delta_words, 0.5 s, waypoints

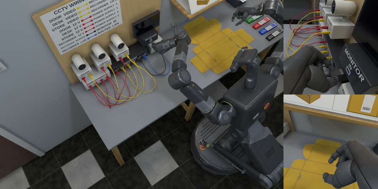R 568 1190 1118, -42 88 -21, -44 0 90, 14, tips 15 26 125, 15 67 125, 6 43 74, -10 40 66, -21 39 60. L 49 1280 1013, -42 71 56, 81 1 59, 7, tips 16 -31 124, 16 -61 125, 7 -44 65, -10 -42 58, -22 -41 52. Base. Camera 2246, -3 89 45, 100 3 0

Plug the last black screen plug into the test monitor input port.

R left 1 tipaway 0 open 1t500499500i500499500m500500500r500500500l500500500 L left 4 up 2 away 6 cw 4 tipright 1 close 7t500495499i501506498m500499499r500500499l501500500 B500500500
